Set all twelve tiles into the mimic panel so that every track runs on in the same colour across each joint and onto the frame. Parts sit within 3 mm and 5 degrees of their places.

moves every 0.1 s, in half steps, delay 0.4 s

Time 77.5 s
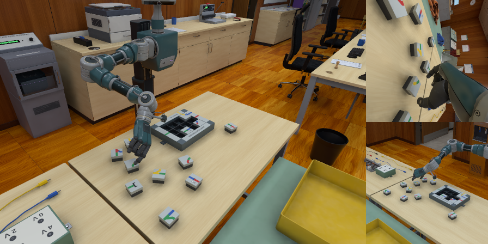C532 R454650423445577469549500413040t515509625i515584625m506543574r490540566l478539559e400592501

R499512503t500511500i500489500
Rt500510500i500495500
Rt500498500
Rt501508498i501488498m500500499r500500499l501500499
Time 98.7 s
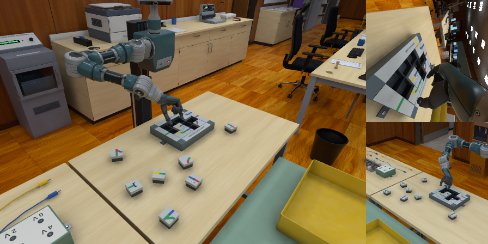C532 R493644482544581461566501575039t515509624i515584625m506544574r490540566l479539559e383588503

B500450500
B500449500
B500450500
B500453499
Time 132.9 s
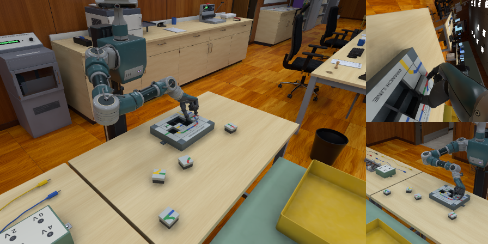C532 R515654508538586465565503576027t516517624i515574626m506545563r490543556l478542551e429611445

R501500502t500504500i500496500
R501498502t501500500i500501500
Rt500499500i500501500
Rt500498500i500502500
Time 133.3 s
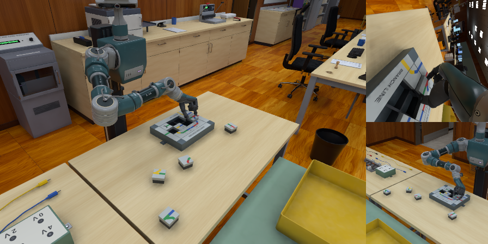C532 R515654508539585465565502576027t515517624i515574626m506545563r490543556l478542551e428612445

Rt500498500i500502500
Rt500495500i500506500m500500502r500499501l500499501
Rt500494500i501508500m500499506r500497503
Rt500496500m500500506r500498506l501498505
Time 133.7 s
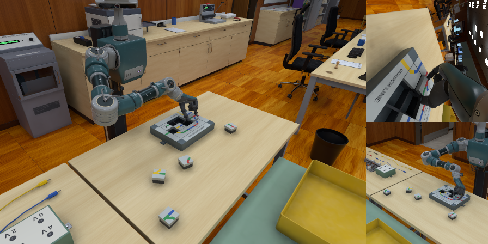C532 R515654507539585465565502576030t516515625i515576626m506545563r490543556l478542551e428612445

Rm500500506r500499504l501499504
R498490501500502500500m500500505r500500503l501499506
R497478495500506500500m500499504r500500502
R495468478499514498500r500500502l500499503
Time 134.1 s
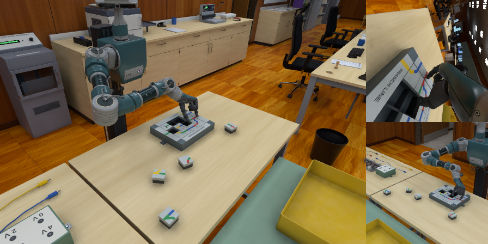C532 R515654507539585465565502576038t515510625i515583626m506544567r490541558l478541552e428612445

R493468456497522499500m500500501r500500502
R491476433497530499500r500500502l500500501
R489486412496532497500r500500502
R486496397496532497500
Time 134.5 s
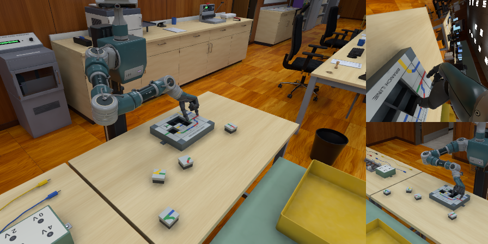C532 R514651506538585464567502574040t516509625i516585626m506544573r490540563l479539558e428611444

R486498393496532497500e439486482
R487500395496532497500
R487500395496532497500
R486500393497532499500
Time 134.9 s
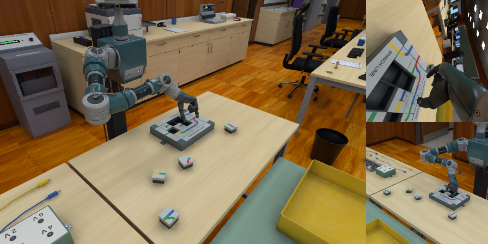C532 R512647490531584455581502559040t516509625i516585626m506544574r491540565l479539559e421609442

R486500393496530500500
R489500394496532500500
R489500394495532498500
R487500395496532497500e476488497
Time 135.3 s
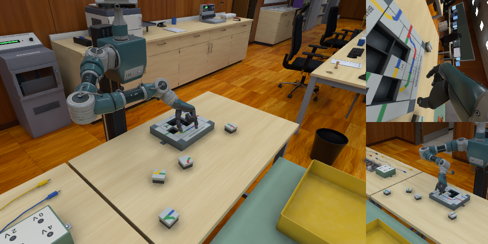C532 R509647468521583448592501539040t516509625i516585626m506544574r491540566l479539559e410607439

R486498393495532498500
R486496393496532500500
R487498395496530500500
R489500394496530500500
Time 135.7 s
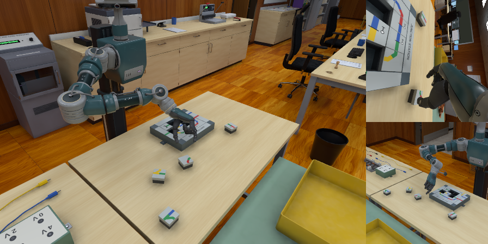C532 R505647445509581442598501517040t516509625i516585626m506544574r491540566l479539559e402606438

R488500392496532500500
R488498392496532500500
R486498393496532500500e518494500
R487498395496532500500
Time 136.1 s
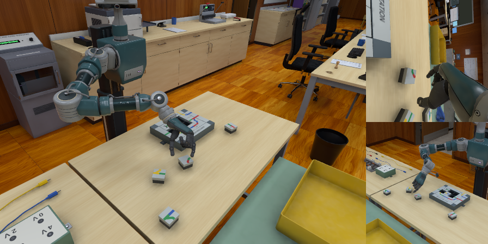C532 R502647422496580440600501495040t516509625i516585626m506544574r491540566l479539559e399604437

R486500393494532501500
R488504396494530501500
R490506400496530500500
R491508412496530500500
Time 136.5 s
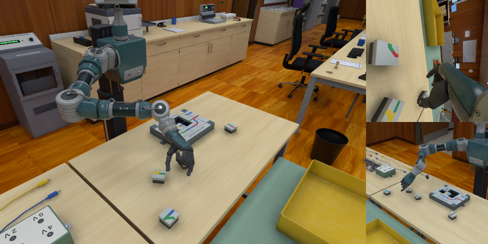C532 R499647399482578441596501472040t516509625i516585626m506544574r491540566l479539559e402604437

R492510428494532501500
R494510449495528503500
R499506467496520502500
R500502482497510499500
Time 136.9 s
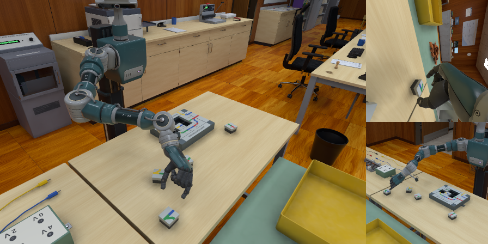C532 R495648377468577444587501452040t516509625i516585626m506544574r491540566l479539559e409604438

R499500494497504499500
hold
hold
hold
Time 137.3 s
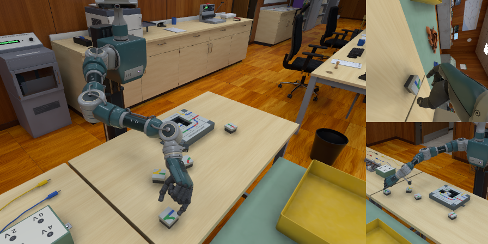C532 R494650367458575449578501437040t516509625i516585626m506544574r491540566l479539559e420605440

hold
R497514499
R495530496501500502500
R495538496
R497532499t499502500i499499500
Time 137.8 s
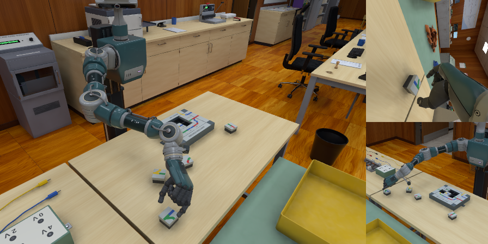C532 R494650366458575449577500436040t516509625i516585626m506544574r491540566l479539559e421605441

R496522502t499508500i499493500
R497510504t500511500i500489500
R499504503t500510500i500490500
Rt501508499i501492499e507496501
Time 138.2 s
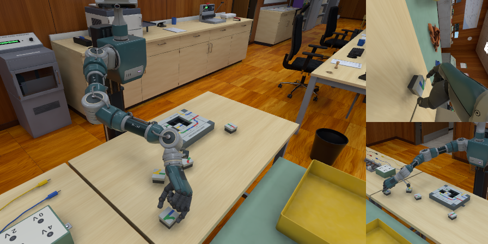C532 R494656365457575449577501436040t515509625i515585626m506544574r491540566l479539559e422607442

Rt501519496i502482496m500500497r500500498l500500498
R499498503t503530492i504471491r500500497l501500497
Rt503528492i504473492m500500497
Ri503473492m500500497r500500497l501501497
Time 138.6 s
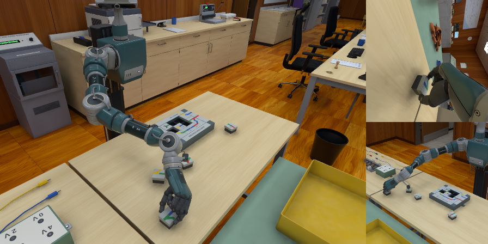C532 R493659365457575449577501436027t514517625i515576626m506544574r491540566l479539559e422609442

R499496503t502524494i502476494m500500497r500500497
R499480503t502523495i502478495m500500497l500500498
R499460503t502521496i503480496m500500497r499500497l500500498
R498440505498498501500t502518496i503482496m500500497l500500498
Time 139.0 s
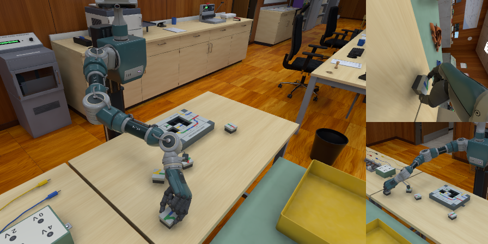C532 R493659365457575449577501436025t515519624i516575625m506544570r491540563l479539557e422608442

R498434510498494501500t502516497i502484497m500500497r500501498l500501498
R499444521500482500500t501515497i501485497m500500497r500501498l500501498
R498462532500468500500m500501498
R499480546500462500500t501516497i502484497r500501499l500501499
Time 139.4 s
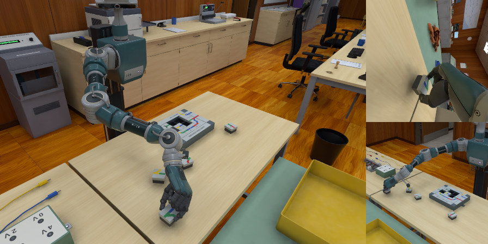C532 R493654365457575449577501436026t515519624i515575625m506544566r490540559l479540554e422607441

R499492555500460500500t501517497
R501500564502460499500e440494492
R502500566502460499500i502483497r499502499
R500498567500462500500
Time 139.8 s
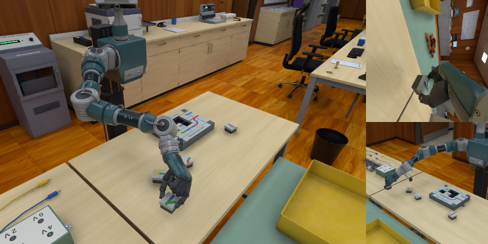C532 R494644369466574443586501449026t515518624i514575625m506544563r490541557l478541552e414603439

R500500567500462500500
R500498567502460499500
R502498566502460499500
R501500564500460500500
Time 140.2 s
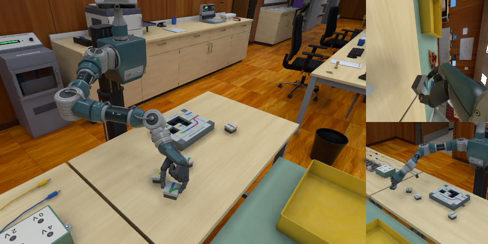C532 R495644381483575436597501476026t515518624i515575626m506545563r490543556l478542551e401602437

R501500564500460500500
R501498564502462499500
R501498564502462499500
R501498564500460500500
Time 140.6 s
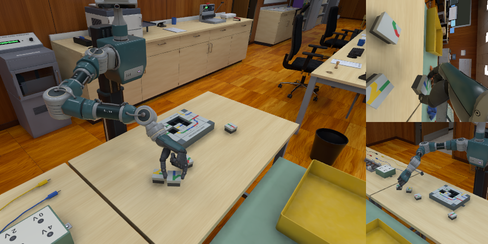C532 R496644394502575433600501503026t515518624i515575626m506545563r490543556l478542551e392601437

R501498564500460500500
R501498564502462499500t500516497i501484497
R500498563502462499500
R503498563500460500500e489490501
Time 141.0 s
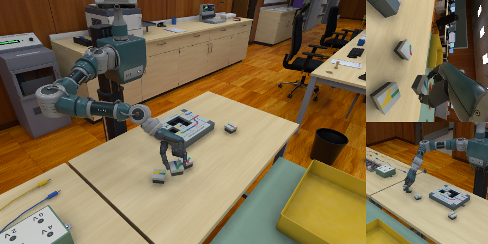C532 R497644407520575437595501531026t515518624i515575626m506545563r490543556l478542551e385600438

R503500563500460500500
R503498563500460500500
R500500563500462500500t501515497i503485497
R502498562500460500500
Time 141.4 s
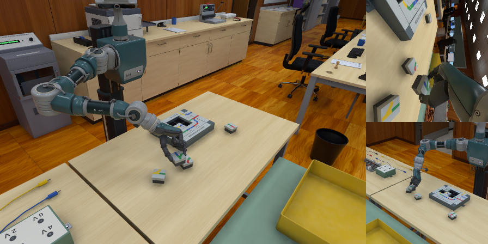C532 R498644420537575445583500556026t515518624i514575625m506545563r490543556l478542551e381599438

R505498563500460500500i502485497
R505500563500460500500t501518497i502483497
R503500563500460500500t501520496i502481496
R503498563500460500500
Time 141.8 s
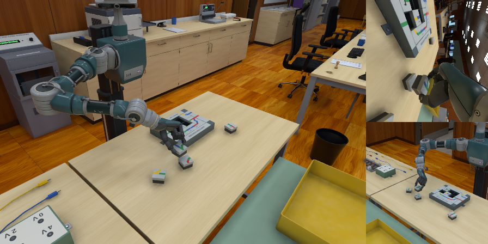C532 R499644433551575457564500577026t515518624i515575626m506545563r490543556l478542551e381598438

R505498563500462500500
R506498560500462500500e528508497
R504500561501460502500e532508497
R504500561500460500500e535510498
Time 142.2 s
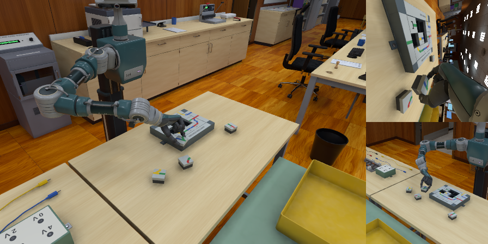C532 R500644446561575473540500592026t515519624i516575626m506545563r490543556l478542551e383601438

R505500563500460500500e538512499
R505498563500460500500
R507498562500462500500t502519497i501481496
R507500562500462500500
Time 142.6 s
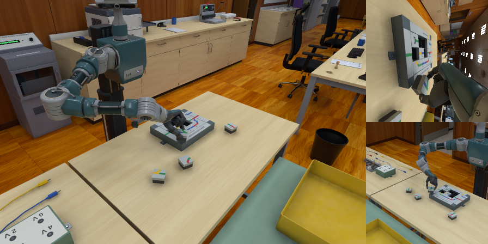C532 R501644459566575492513500599026t515519624i516575626m506545563r490543556l478542551e389602438

R508500563500460500500
R507498562498460501500
R507498562499462503500t502517497i502483497
R506500560501462502500t502516497i502485497e558504509
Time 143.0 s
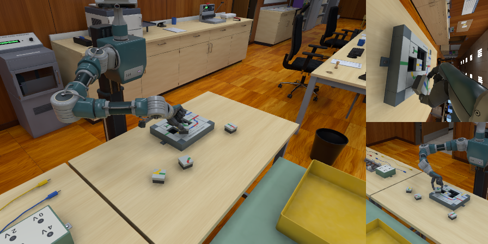C532 R503644472566575510485500599026t515519624i515575626m506545563r490543556l478542551e397605438

R507502557500460500500t501515497e559502510
R507502550500460500500i502486497
R506506546500462500500i501485497
R505508536500466500500t501516497
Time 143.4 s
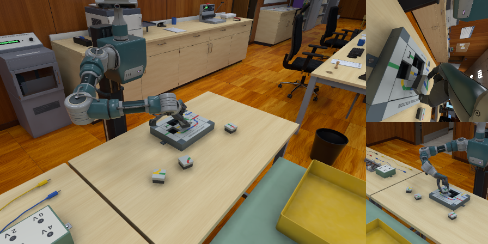C532 R504644485560575528458500591026t515518625i515575626m506545563r490543556l478542551e408607439

R503508528498470501500t501518496i502482496
R503506519498478501500
R502504513500486500500
R501502506500494500500
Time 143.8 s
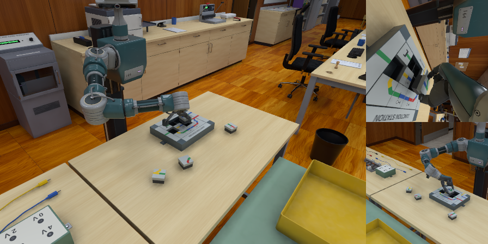C532 R505645495550575544435500576026t516518625i515575625m506545563r490543556l478542551e420609441

Rt501519496i502481496
Rt501520496
hold
hold
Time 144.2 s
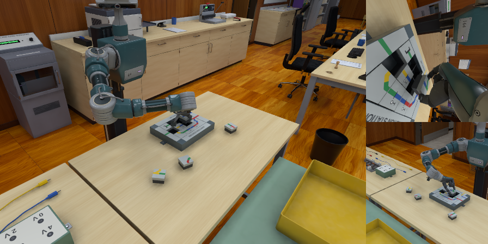C532 R505647498543575550425499566026t516519624i515575625m506545563r490543556l478542551e428610444

R504508507483498497500
R505516511470496498500e521476503
R506522512470496498500e521474503
R504526507479498499500e513488503
R499518507
R496508511500500500500
